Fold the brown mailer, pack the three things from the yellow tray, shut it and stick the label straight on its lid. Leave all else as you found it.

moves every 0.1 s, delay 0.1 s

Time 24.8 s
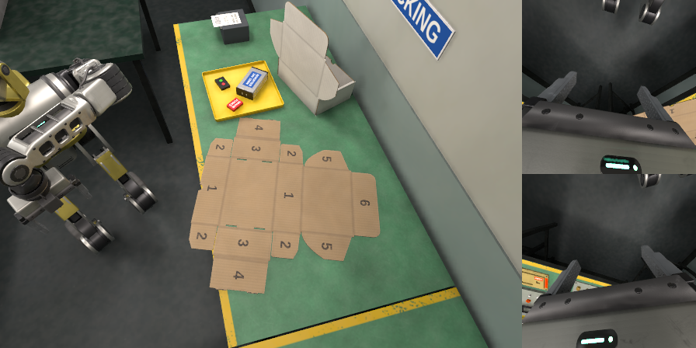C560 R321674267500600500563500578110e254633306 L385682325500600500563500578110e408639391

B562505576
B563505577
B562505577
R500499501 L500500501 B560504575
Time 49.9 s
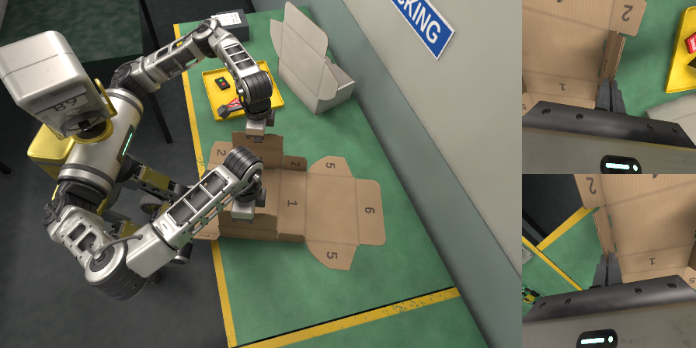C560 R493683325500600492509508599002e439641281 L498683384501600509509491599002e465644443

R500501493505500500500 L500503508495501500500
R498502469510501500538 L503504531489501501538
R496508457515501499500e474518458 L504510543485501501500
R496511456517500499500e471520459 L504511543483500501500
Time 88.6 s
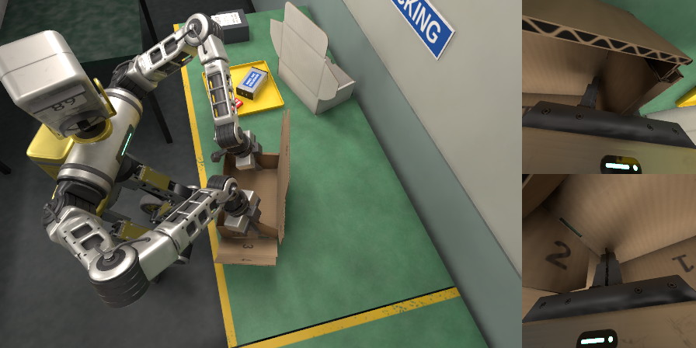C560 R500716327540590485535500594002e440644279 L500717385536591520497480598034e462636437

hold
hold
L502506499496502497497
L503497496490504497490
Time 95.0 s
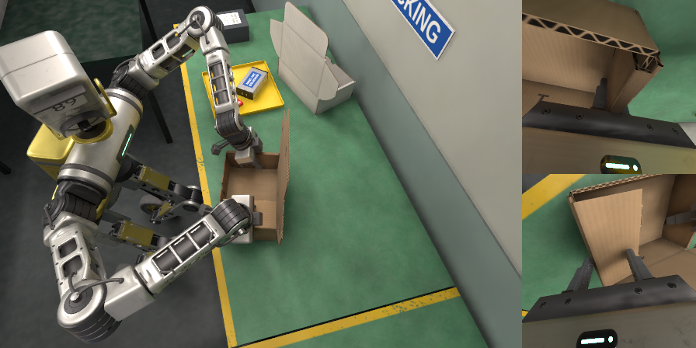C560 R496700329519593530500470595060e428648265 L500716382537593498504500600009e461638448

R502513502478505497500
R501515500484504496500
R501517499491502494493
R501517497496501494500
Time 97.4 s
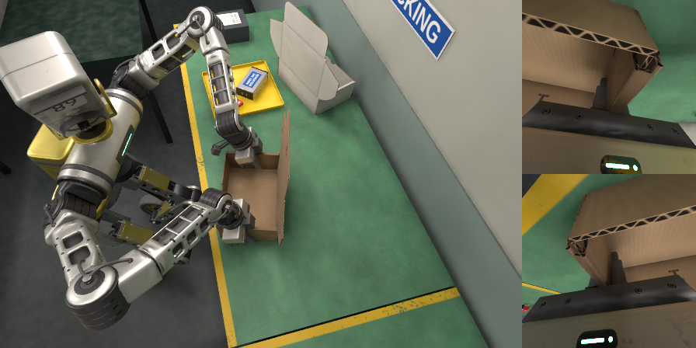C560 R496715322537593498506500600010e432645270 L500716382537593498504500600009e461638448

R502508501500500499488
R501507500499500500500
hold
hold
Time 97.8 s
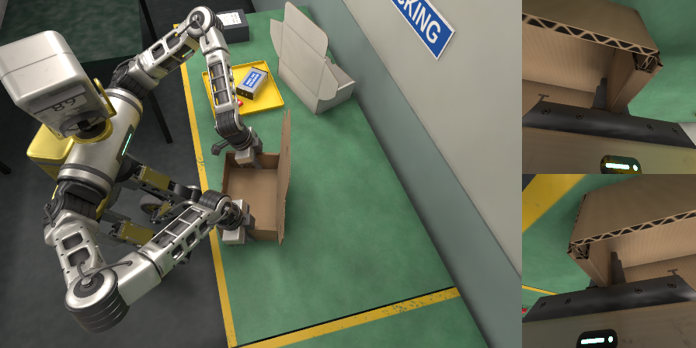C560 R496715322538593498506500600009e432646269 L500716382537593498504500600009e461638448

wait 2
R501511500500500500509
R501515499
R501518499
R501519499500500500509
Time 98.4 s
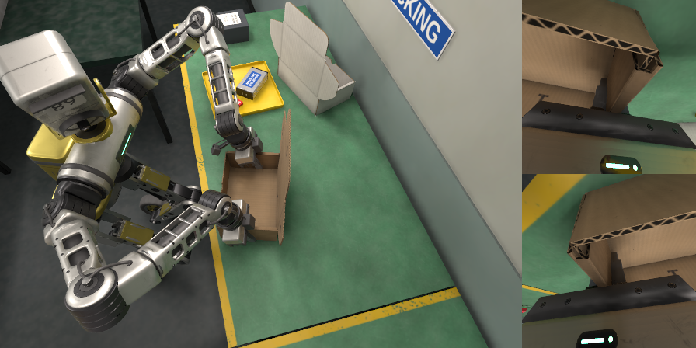C560 R496715322538593498505500600009e432646269 L500716382537593498504500600009e461638448

R501520499500500500509
R501520499501500500509
R501519499
R501518499500501500509
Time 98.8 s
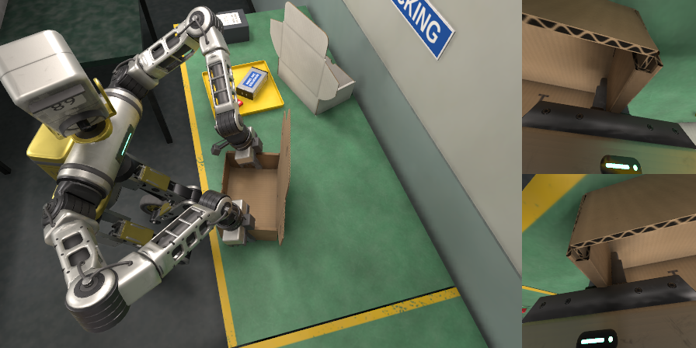C560 R496716322538593498505499600010e432646269 L500716382537593498504500600009e462639448

hold
hold
R501518499500500500510
R501518499500500500506
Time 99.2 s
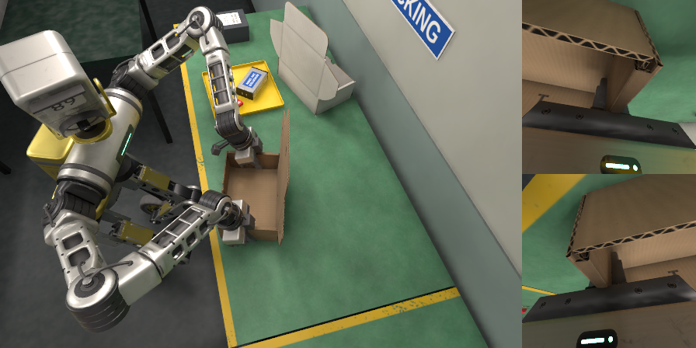C560 R496716323537593498505500600020e432646269 L500716382537593498504500600009e461639448

R502515499e503501502 L500507500500501500507
R502507499 L499504500
R502499500499501498492 L497501499500501500492
R502497500 L498500499501501499500
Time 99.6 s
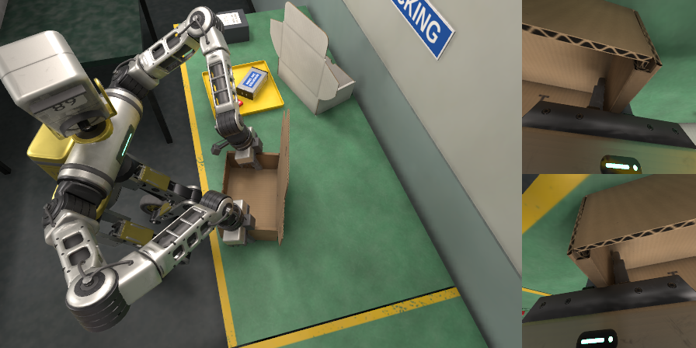C560 R495716323536593499505499600009e432646270 L500716382536593498505500600016e461639448

R502497501500501497497
L499501499500501499497
hold
hold
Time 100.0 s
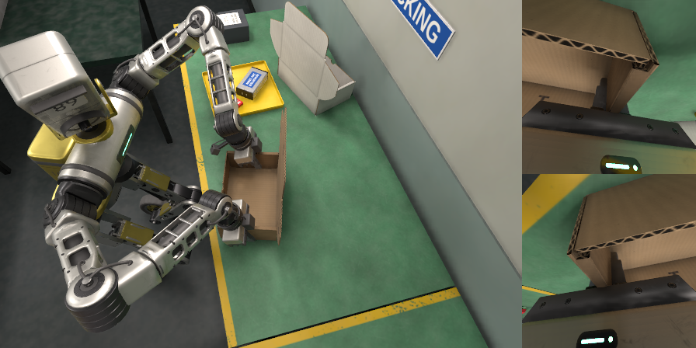C560 R495716323537593498505500600009e431645269 L500715382537593499505500600009e461638448

R502499503 L498502501
R499499512 L497502510
R496499522500502499500 L494502519500502500500e492498519
R494499527 L494502524e490498524
R494499525501503499500 L494502523499503500500e491501524
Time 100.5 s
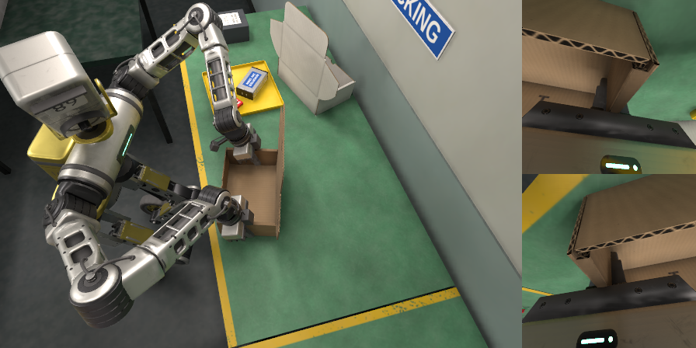C560 R494716327537593498505500600009e434644272 L499715387538593499505500600009e459637452

R497499517 L496502514
R500499507500501499513 L497502504500502500513
L498502499
L499502499500501500500
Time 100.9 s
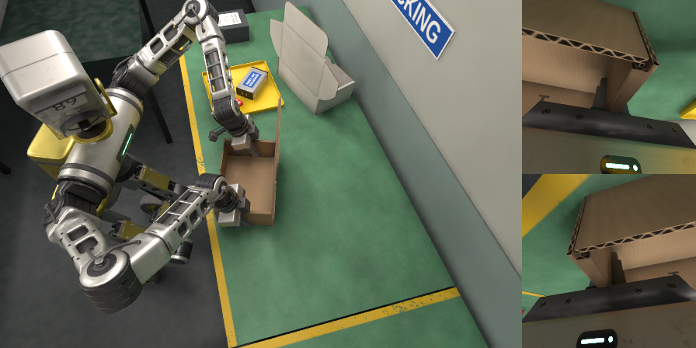C560 R492715334537593498506500600018e437642276 L497715394537593497507500600015e457637459

hold
R499497500 L499498500500500501500
R492478500501501503500 L492479501500500504500
R484457501501501508500e485483498 L484457502501500507500
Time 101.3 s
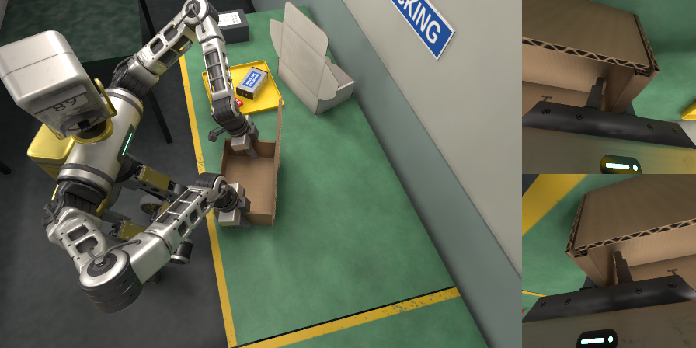C560 R492715334538593497507500600022e437642277 L497715393536593497507500600022e457638459

R480448500501500515503e487481503 L480447503502500514503
R481451499501500519500 L482451503502500519500
R488470500501500514500 L489470501500500513500
R495490501 L495490500500500505500
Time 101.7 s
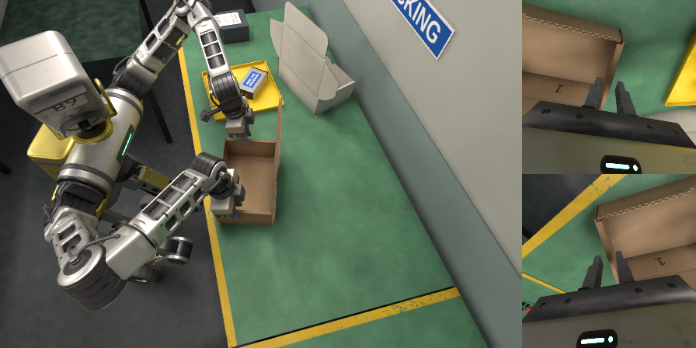C560 R485695334519598499508500600025e431636277 L489695395518598499507500600025e452633461

hold
hold
hold
hold
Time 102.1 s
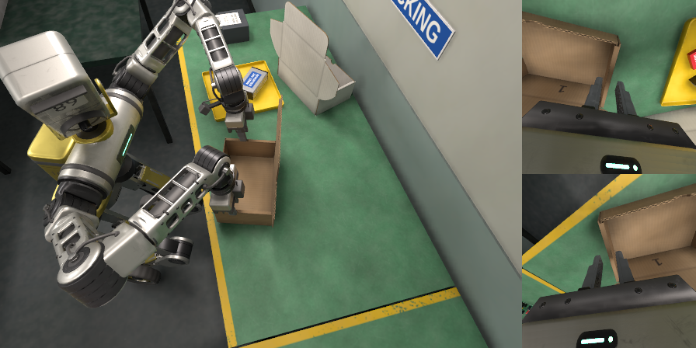C560 R483692334514599499508500600025e432635278 L488693395514599499507500600025e451632461

R502487493503483497515 L499498529499487504540
R504474485505467494500 L498496557499474507540e479507538
R504468483506462492500 L497495568498469508540e473509543
R503469483506461493500 L497497567499469508520e474514540
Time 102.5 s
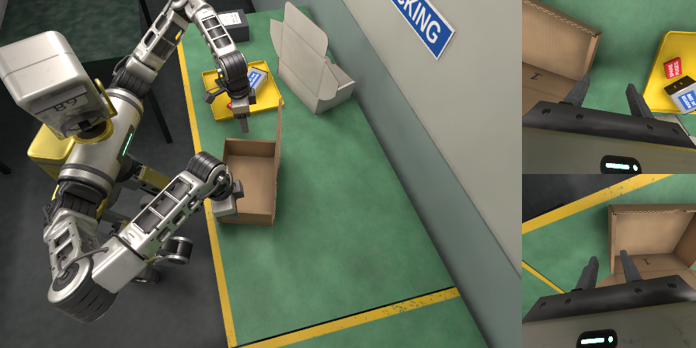C560 R484685330519598509476495597040e428638272 L488691410507600500483501598065e447634469

R502470484506461493500 L499502568499469506500e475522539
R503470484506461493500 L502506568500468503500e476530538
R505470484506461492500 L503509568500468501500e476531533
R509471484506462492500 L504511567501468501500e476529528
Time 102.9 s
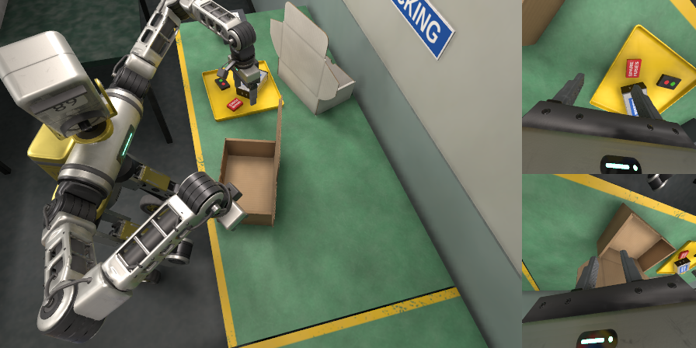C560 R486671323518594530426492567040e423644264 L488692440500600499439501579085e436643487

R521477486505463493500 L503511567501469500500e479532524
R534484489505466494500 L503511563501471500500
R540493493504474495500 L502508540501481500500
R542500496502483496500 L501502514
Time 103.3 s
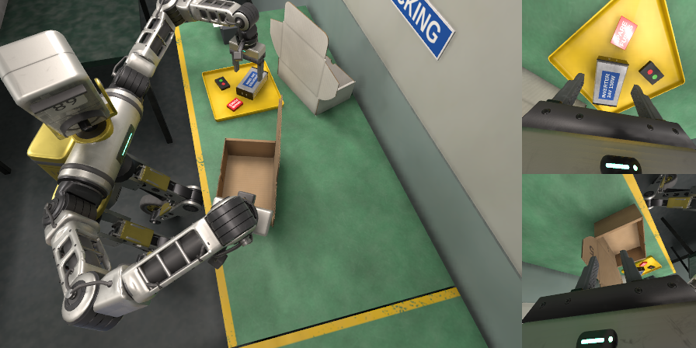C560 R497662317507589545402497520040e431645269 L489697467500600499411500546085e426657498

R535502498501489497500 L501499502501499500500
R519502501500494498500
R506501501
L499500499
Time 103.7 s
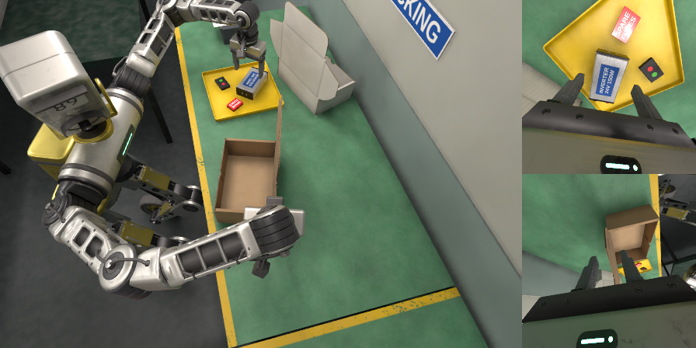C560 R508662317503588548400500505040e442646281 L489697468500600500410500544085e426658498

hold
hold
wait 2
L501499500
hold
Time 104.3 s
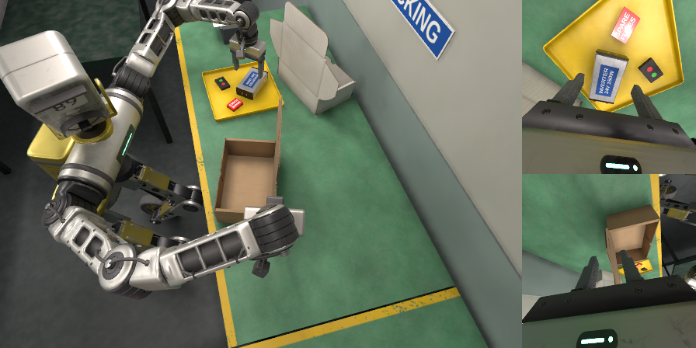C560 R508662317503588547400501505040e443646281 L489697468500600500410500544085e426658498

hold
hold
L505513509
L509526516
L508534515500501500500
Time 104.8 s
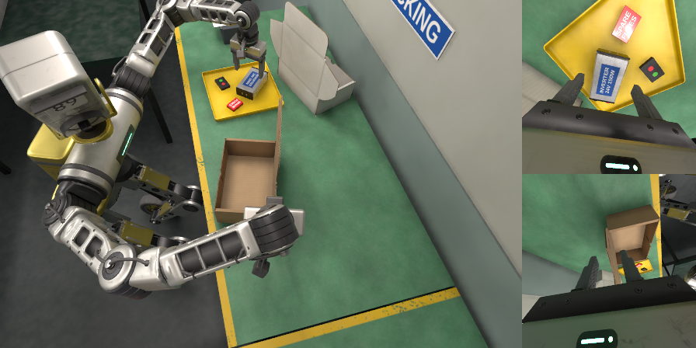C560 R508662316503588547400501506040e442646281 L490699469500600500410500544085e426658498

L505533509
L502526504e501512502
L500517501e499509502
L500508500e499504501
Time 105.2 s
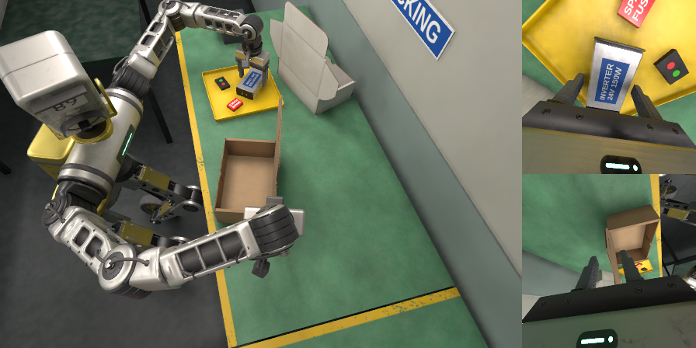C560 R508662317503588547400501506040e442646281 L493712474500600500411500545085e426664500

Le501502500
hold
L500500500500500500494
hold
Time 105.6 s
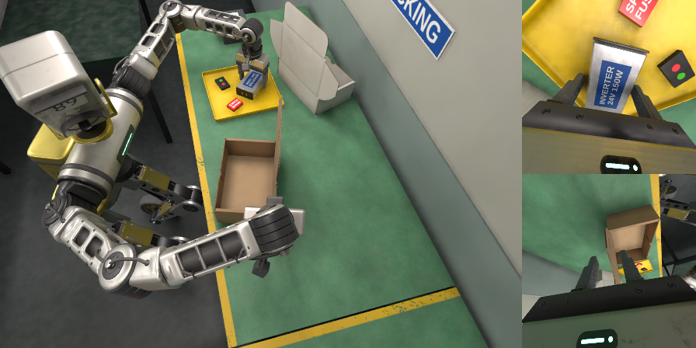C560 R508662317503588547400501505040e442646281 L493714474500600500411500545085e426665500

L500500500500500500494
hold
L500499500500500500494
hold
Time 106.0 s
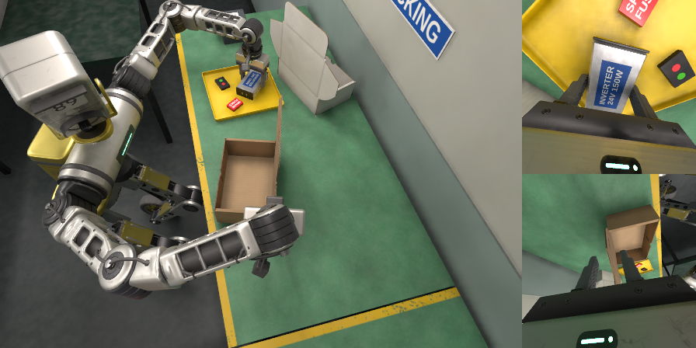C560 R508662317503588547400501505040e443646281 L493714474500600500411500545074e426665500

L500499499500500500494
hold
hold
L500499500
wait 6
L500472500
L500447497
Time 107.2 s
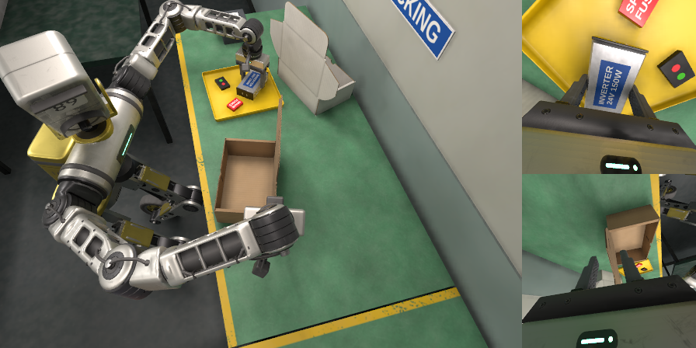C560 R508662317503588547400501506040e443646281 L493714474500600500411500545070e426665500

L499441482500498500500
L498451467500495500500e512474488
L497467452500493500500e515474485
L496482442500492500500e517477483
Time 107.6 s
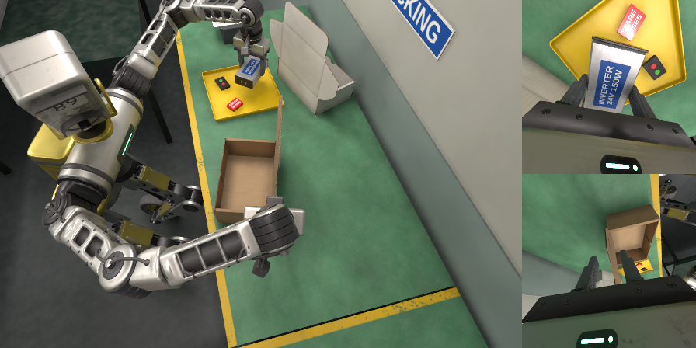C560 R508662317503588547400501505040e442646281 L492693466500600500409500541070e429657496

L496489439500491500500e519477480
L496490438499491500500e521476476
L496490437499491500500e522476472
L497492437500492500500e523477467
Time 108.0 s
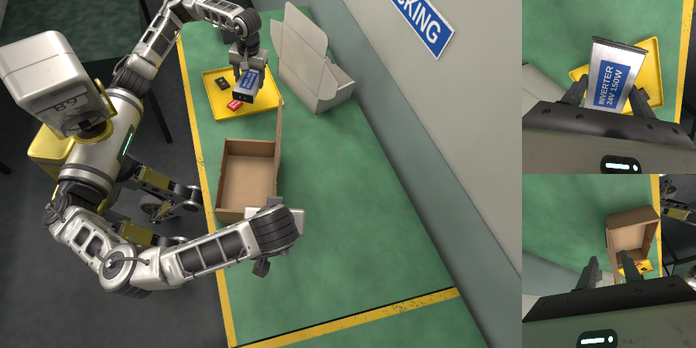C560 R508662317503588547400501505040e443646281 L490687440500600500404500529070e438646487

L499494437500493500500e523478463
L500496437499494500500e523480460
L500498437499495499500e522483457
L501499437499495499500e520486453
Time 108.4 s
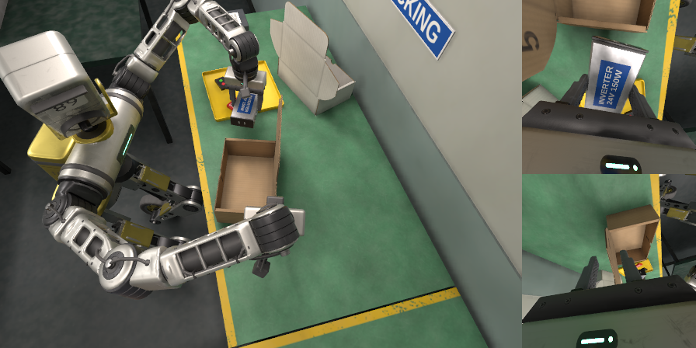C560 R508662317503588547400501505040e443646281 L489684413499600501402499519070e448636471

L501499437499495500500e518489449
L501499437499495500500e516492447
L501501437499496500500e514495445
L501506439499496499500
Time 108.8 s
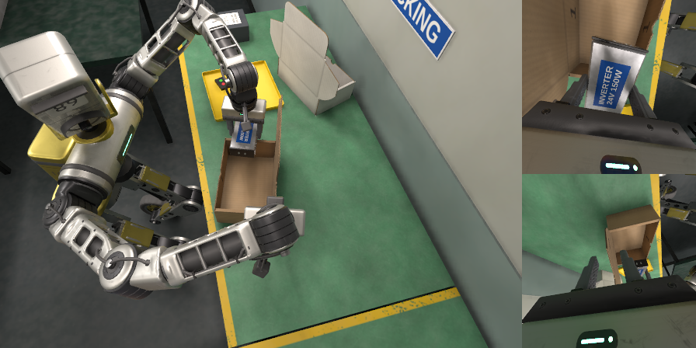C560 R508662317503588547400501506040e443646281 L489684389499600501401499512070e456631449

L501524453499496499500
L502543471
L502556487500499500500
L501557496e512520495
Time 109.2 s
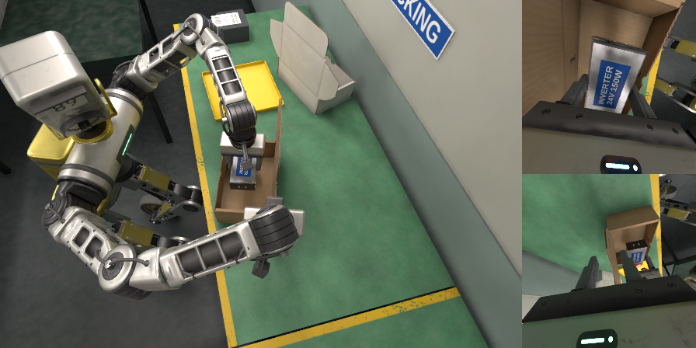C560 R508662316503588547400501506040e442646281 L489695365500600500400500506070e461635431

L501541500e508514499
L501520501e504507500
L500506501e501502501
Le500501501
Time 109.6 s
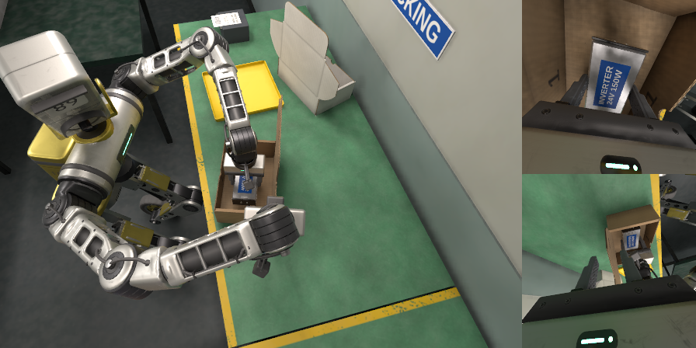C560 R508662317503588547400501505040e443646281 L490713364500600500400500506070e465641430

hold
hold
hold
L500500500500500500512
hold
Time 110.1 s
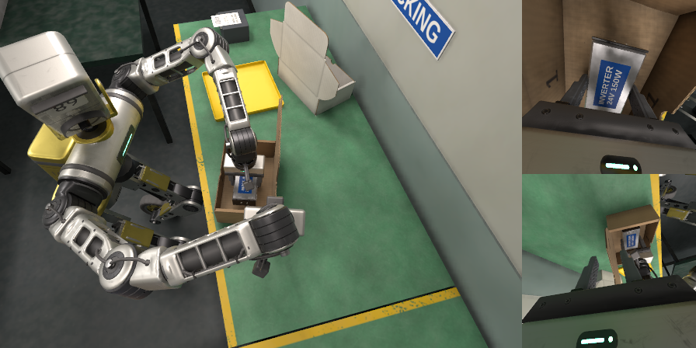C560 R508662317503588547400501505040e443646281 L490714364500600500400500506070e465642430

hold
hold
L500485501
L500457501
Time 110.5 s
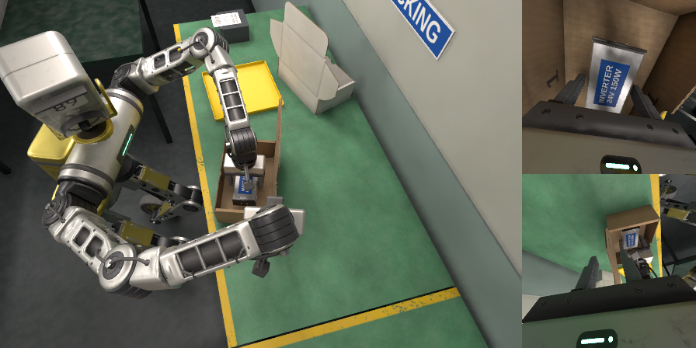C560 R508662317503588547400501505040e443646281 L490714364500600500400500506082e465642430

L497445512499503500470
L492454533500508500500e485479533
L488471551500511500500e483486549
L484487561500513500500e482496559
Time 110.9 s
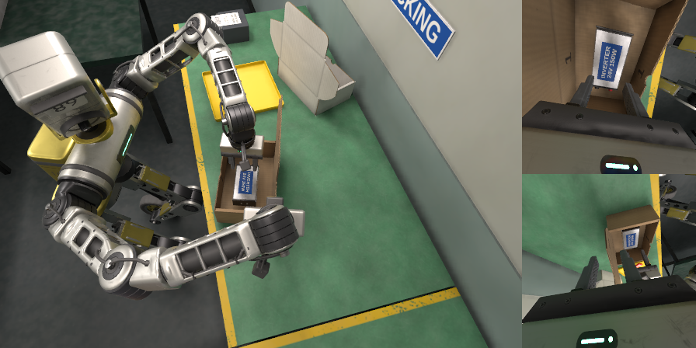C560 R508662316503588547400501505040e443646281 L488695371500600500401500511052e460634438

L483496565500515501500e481505563
L483498567501515501500e477511562
L484498567501515500500e472516560
L484499567501515500500e469522557
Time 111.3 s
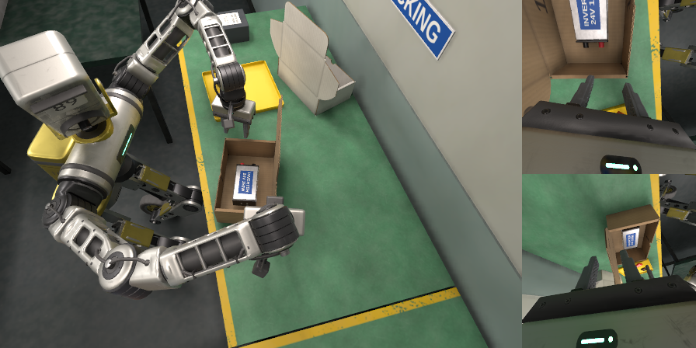C560 R508662317503588547400501505040e443646281 L481690399500600499405501532052e451635465

L486503567501516501500e467528553
L490511566501516501500e466534547
L495520565501515501500e466539541
L499528563501515501500e467541534
